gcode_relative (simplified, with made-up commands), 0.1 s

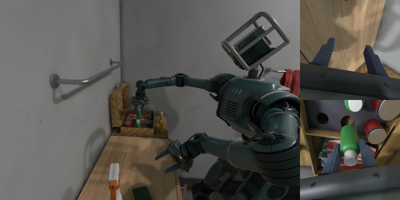R 561 -387 125, 7 -20 -98, 94 34 0, 35. L 432 152 101, 66 -30 -69, 63 -29 72, 58. Base. Camera 513 781 585, -2 -95 -30, -100 1 3

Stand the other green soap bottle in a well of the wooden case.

T1 G91 G1 X0.7 Y0.5 Z-5.8 A0.0 B0.0 C0.0 S32.0
